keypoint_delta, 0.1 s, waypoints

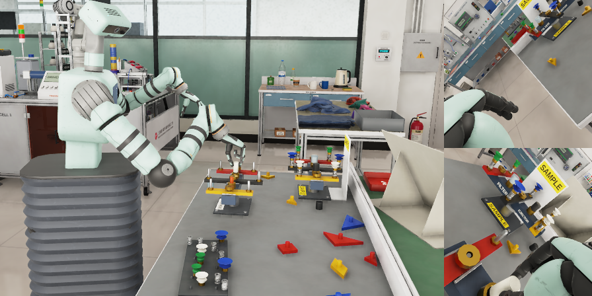R 54 438 1618, 1 100 0, 100 -1 3, 6, tips 13 27 104, 13 52 105, 6 38 52. L -130 343 2097, 0 100 0, -100 0 4, 81, tips 13 10 103, 18 -89 104, 3 -90 105. Base. Camera 1382, 0 23 97, 100 -1 0

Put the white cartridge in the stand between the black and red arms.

R501508500502500501491500500t500512496i502489497m500500501 L501500500499499499499500499 B500499500
